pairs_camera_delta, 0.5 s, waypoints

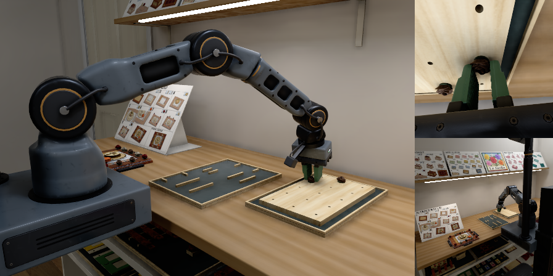R 305 104 981, 18 89 43, -79 -12 59, 19. Base. Camera 1165, -1 -97 -22

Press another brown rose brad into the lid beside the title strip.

position x=-2 y=-21 z=-4 grip=-6
